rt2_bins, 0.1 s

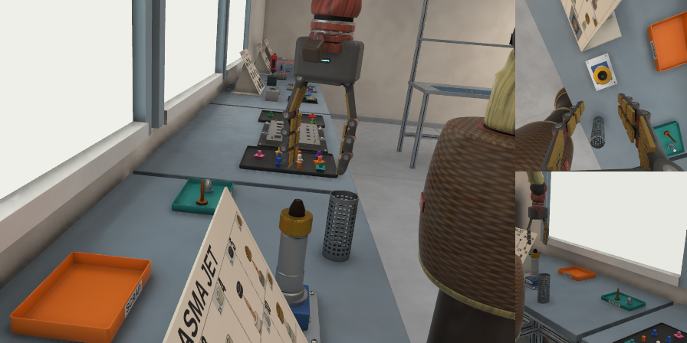R 417 333 265, 0 -1 -100, 99 -13 0, 70. Camera 349 1022 460, 21 -92 -31, -97 -25 8

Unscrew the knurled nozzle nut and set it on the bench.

0 131 139 122 128 128 113 120
